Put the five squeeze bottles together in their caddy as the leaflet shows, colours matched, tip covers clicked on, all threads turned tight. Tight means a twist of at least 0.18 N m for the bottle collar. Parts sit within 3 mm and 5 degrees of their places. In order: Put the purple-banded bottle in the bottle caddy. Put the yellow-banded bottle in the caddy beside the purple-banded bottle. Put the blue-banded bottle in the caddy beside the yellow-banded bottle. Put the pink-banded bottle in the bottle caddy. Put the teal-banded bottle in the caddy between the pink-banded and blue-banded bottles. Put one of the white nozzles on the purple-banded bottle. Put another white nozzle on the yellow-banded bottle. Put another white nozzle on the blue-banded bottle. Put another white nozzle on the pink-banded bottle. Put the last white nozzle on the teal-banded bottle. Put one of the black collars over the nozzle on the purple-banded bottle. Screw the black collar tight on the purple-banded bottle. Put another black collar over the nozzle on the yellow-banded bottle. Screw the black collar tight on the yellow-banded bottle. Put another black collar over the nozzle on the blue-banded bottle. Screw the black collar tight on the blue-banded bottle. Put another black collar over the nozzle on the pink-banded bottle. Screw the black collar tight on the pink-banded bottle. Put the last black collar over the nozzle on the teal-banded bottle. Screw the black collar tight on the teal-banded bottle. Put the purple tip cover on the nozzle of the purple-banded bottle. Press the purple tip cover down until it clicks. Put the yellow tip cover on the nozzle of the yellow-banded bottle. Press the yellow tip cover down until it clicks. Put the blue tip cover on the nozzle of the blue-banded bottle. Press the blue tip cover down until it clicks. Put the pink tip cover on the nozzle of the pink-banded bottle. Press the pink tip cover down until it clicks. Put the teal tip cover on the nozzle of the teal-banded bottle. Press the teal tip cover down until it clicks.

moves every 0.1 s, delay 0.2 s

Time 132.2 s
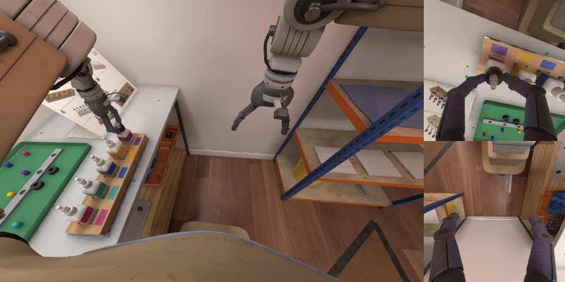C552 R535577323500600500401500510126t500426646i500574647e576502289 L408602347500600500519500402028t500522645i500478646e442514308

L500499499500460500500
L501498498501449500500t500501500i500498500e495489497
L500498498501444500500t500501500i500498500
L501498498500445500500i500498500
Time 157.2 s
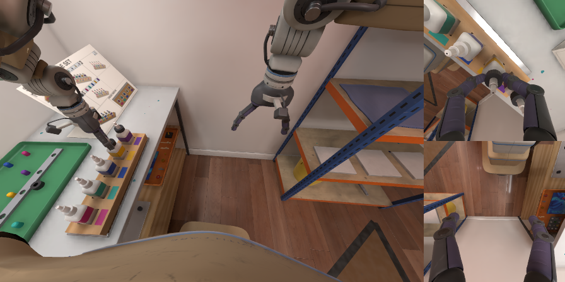C552 R535577323500600500401500511126t500426646i500574647e576502289 L406602328500600500438500578026t500520645i500478646e444499301

L501499499500552501500
L500499498500551500500
L500499498500552500500
L500499499500552500500
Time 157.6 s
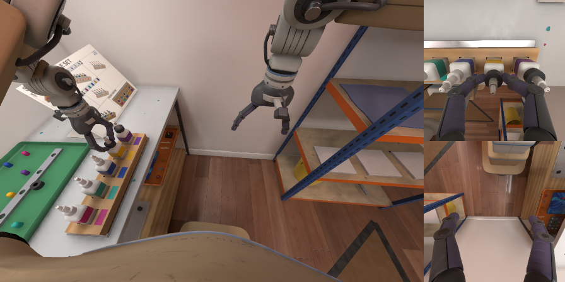C552 R535577323500600500401500511126t500426646i500574647e576502289 L406602328500600500520500598026t500520645i500478646e447503303

L501499498500551500500e502507503
L501499498500550500500
L500498498500537500500
L500498499500522500500
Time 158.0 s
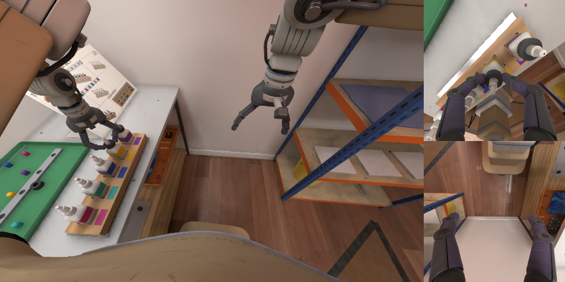C552 R535577323500600500401500511126t500426646i500574647e576502289 L406602328500600500583500556026t500520645i500478646e449507304

L500499499500515500500
L501499499500514500500
L501499498500514500500
L500499498500514500500
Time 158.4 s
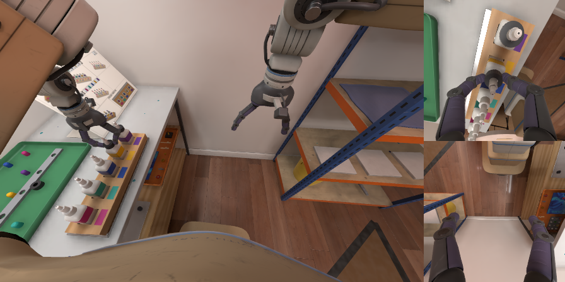C552 R535577323500600500401500510126t500426646i500574647e576502289 L406602328500600500596500528026t500520645i500478646e449508304

L500498499500514500500
L500499499501513500500
L500499498501514500500
L501498498500514501500
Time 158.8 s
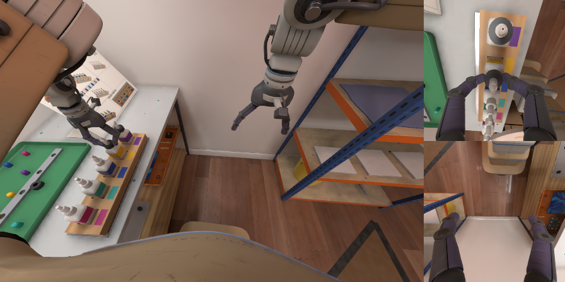C552 R535577323500600500401500511126t500426646i500574647e576502289 L406602328500600500600500507026t500520645i500478646e450509305

L500499499500510501500e499500500
L500499499500507500500
L500498498500505500500
L500499498500505500500
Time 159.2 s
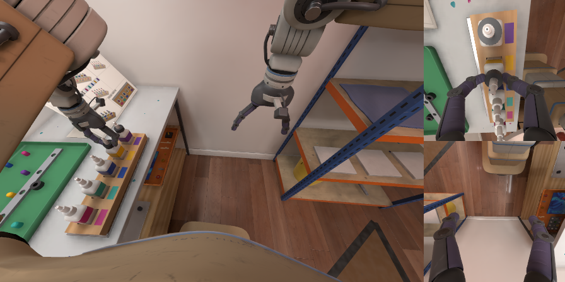C552 R535577323500600500401500511126t500426646i500574647e576502289 L406602328500600500599500488026t500520645i500478646e450509305

L500499498500505500500
L500499498500505500500
L501499499500498500500
hold
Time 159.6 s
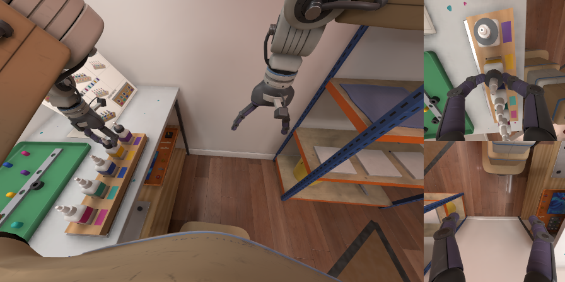C552 R535577323500600500401500511126t500426646i500574647e576501289 L406602328500600500598500482026t500520645i500478646e450509305

hold
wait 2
Lt500485494i500525490
L500498498t500499500i500503500
Lt500502500i500498500
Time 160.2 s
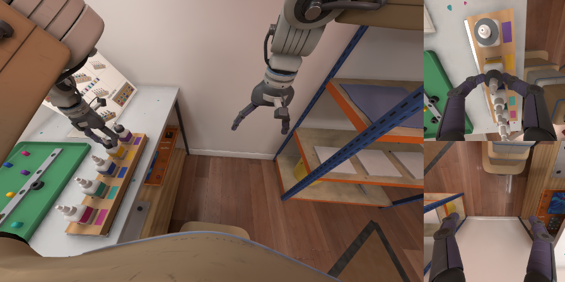C552 R535577323500600500401500511126t500426646i500574647e576502289 L406602328500600500599500484027t500521645i500478646e450509305

Lt500503500i500496500
hold
Li500499500
L501493499t500506500i500496500
L501481499i500496500
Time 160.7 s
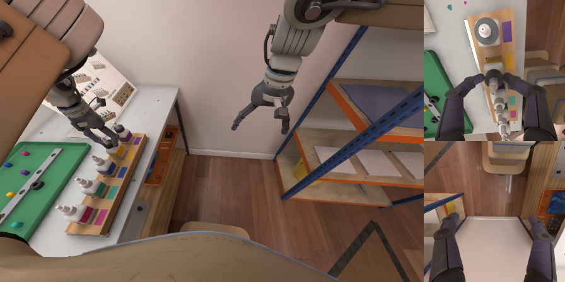C552 R535577323500600500401500510126t500426646i500574647e576502289 L406602328500600500599500484034t500524646i500474647e450509305

L499467498500497500500t500505500
L496454497500491500500e493466484
L485459492500483500500i500499500e484466484
L466482485500473500500e471482496
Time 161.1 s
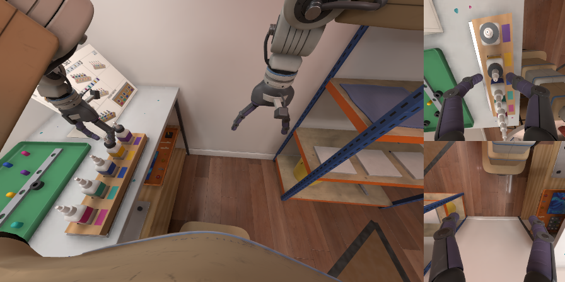C552 R535577323500600500401500511126t500426646i500574647e576502289 L405590327500600500599500489043t500530646i500470647e449500300

L453507481500468500500t500501500e463501508
L449521480499467500500e459513514
L451526480499468500500
L452527480500469501500
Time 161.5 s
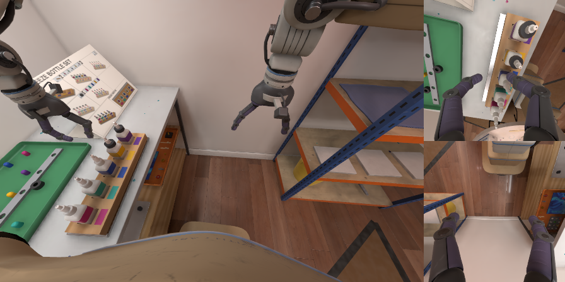C552 R535577323500600500401500510126t500426646i500574647e576501289 L390588322500600500596499527044t500531646i500470647e439496300

L452528479501468501500
L453528479500468501500
L453527480500469501500
L453527481501469501500
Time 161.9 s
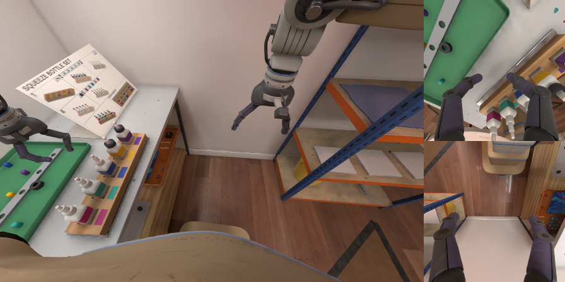C552 R535577323500600500401500511126t500426646i500574647e576502289 L367602312501600500568500573045t500531646i500470647e414505304

L454527481501469501500
L456526481500471501500e454519482
L461522484500474501500
L469517487501479501500
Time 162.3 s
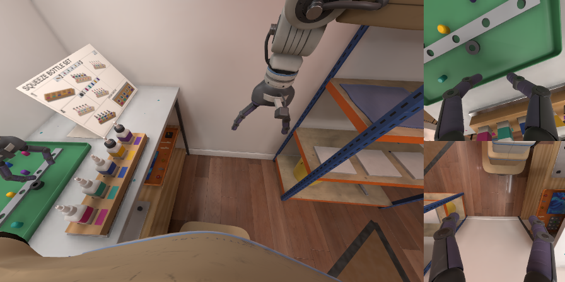C552 R535577323500600500401500511126t500426646i500574647e577502289 L347615304501600499530500595045t500531646i500470647e393514298

L478511491501485502500
L486506494501490502500
L494503496500495501500
L498501498500498500500
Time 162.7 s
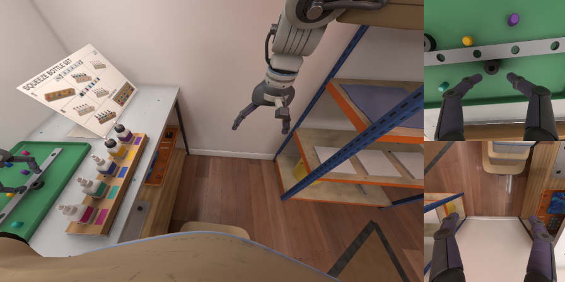C552 R536577323500600500401500510126t500426646i500574647e577502289 L336621300500600500505500600045t500531646i500470647e383519292

hold
L500498499
hold
hold
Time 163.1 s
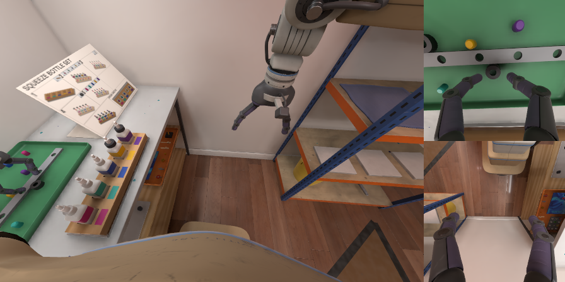C552 R536577323500600500401500511126t500426646i500574647e577502289 L335622300500600500503500600045t500531646i500470647e382520291

L503506497500500501500
L503514496500499501500t500496500i500505500
L503515497
L501511498t500496500i500505500
L501505499t500496500i500505500
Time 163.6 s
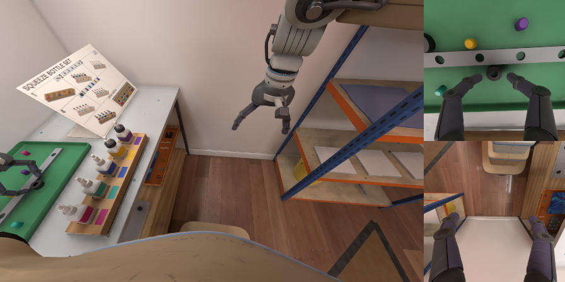C552 R535577323500600500401500511126t500426646i500574647e577502289 L335626299500600500503500600041t500529646i500472647e382523292

Lt500496500i500505500
Lt500496501i500505500
Lt500501500i500501499
Lt500496498i500508497
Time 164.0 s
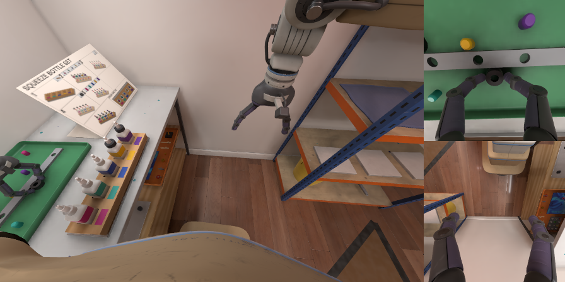C552 R536577323500600500401500511126t500426646i500574647e577502289 L336628299500600500503500600032t500525646i500477647e381524292

Lt500490497i500515495
L501497499t500486496i500519494
L503487499500497500500
L509475499500493500500t500487496i500519494
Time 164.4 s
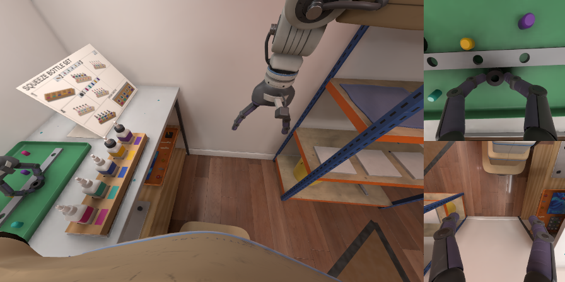C552 R536577323500600500401500511126t500426646i500574647e577502289 L336628299499600500503500600029t500524645i500479646e381524292

L523468501500482500500
L538466504500471500500
L547467506500466500500
L549468506499465499500e537461503
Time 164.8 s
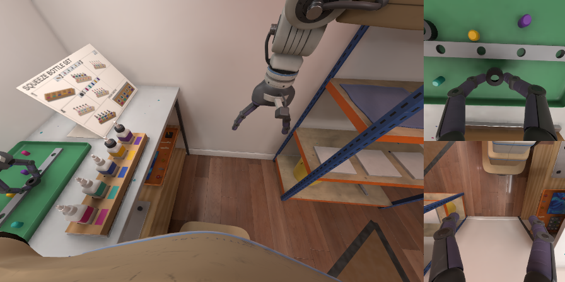C552 R536577323500600500401500510126t500426646i500574647e577502289 L340620300499600500489500599028t500523646i500479646e386516294

L550468505499464499500e538462498
L550469505499464499500e540464495
L551469506499464499500
L550469506499465499500
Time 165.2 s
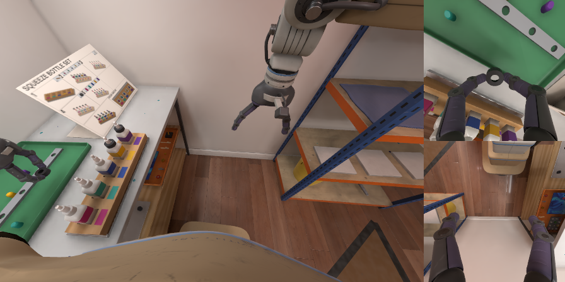C552 R535577323500600500401500510126t500426646i500574647e576501289 L363605303499600500436499577028t500523646i500479646e408494295

L550469505499465499500
L551469506499465499500
L550472505499465499500
L547478505499467499500e540490487
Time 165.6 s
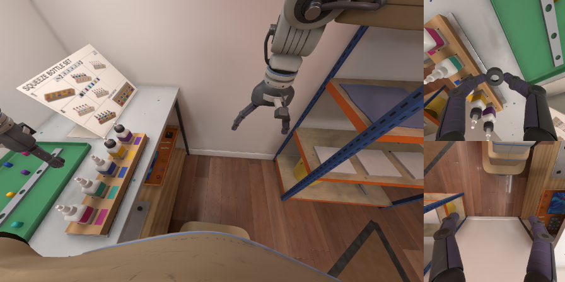C552 R535577323500600500401500511126t500426646i500574647e576502289 L381594306499600500409499541028t500523646i500479646e422485291

L540490505500473499500e533498495
L532500504500479499500
L520504501499486499500
L511504500499491499500
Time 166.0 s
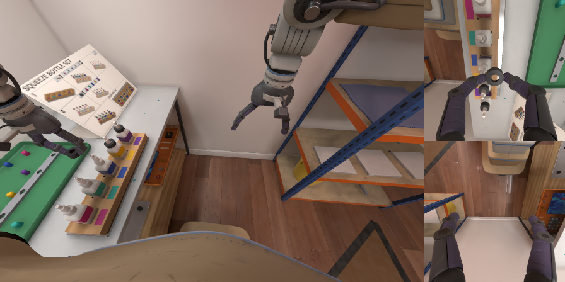C552 R535577323500600500401500511126t500426646i500574647e576502289 L400586308499600499400499495027t500523646i500479646e439479285

L506502500
L503500499
L501499499501500500500
hold
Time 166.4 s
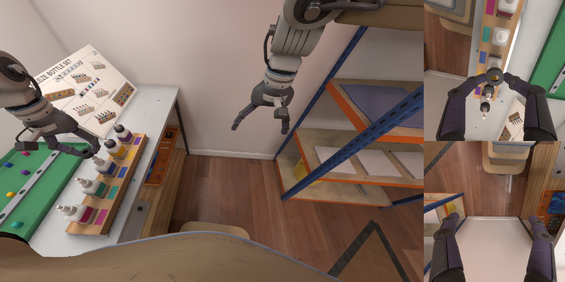C552 R535577323500600500401500511126t500426646i500574647e576502289 L406588309500600498402500480027t500523646i500479646e442480285

hold
L501503499
L501509500499500500500
L500514499
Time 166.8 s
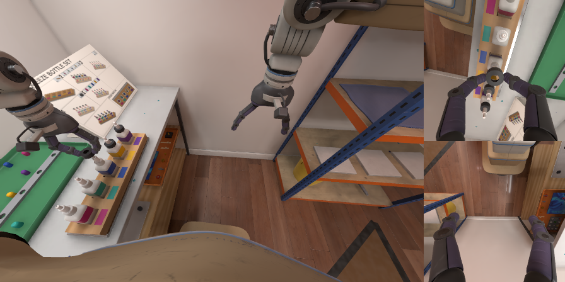C552 R535577323500600500401500511126t500426646i500574647e576502289 L406588309500600499402500480027t500523646i500479646e442481286

L500515499
L501510499
L501504499
hold
